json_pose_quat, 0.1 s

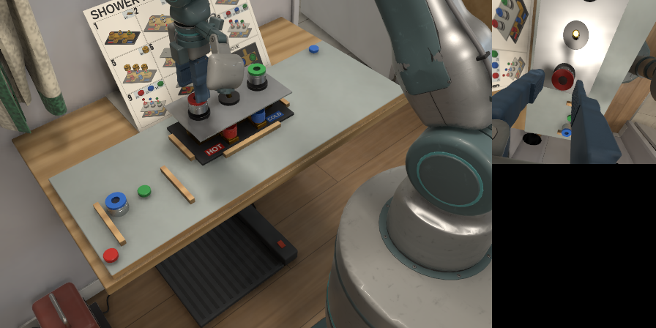R 548 112 161, 0 0 -100, -100 -3 0, 50. Camera -152 469 773, 57 -38 -73, -58 -81 -4
{"arm": {"position": [0.548, 0.112, 0.161], "rotation": [0.001, 0.719, -0.695, -0.001], "gripper": 0.050}}

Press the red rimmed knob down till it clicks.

{"arm": {"position": [0.565, 0.112, 0.159], "rotation": [0.002, 0.719, -0.695, -0.002]}}
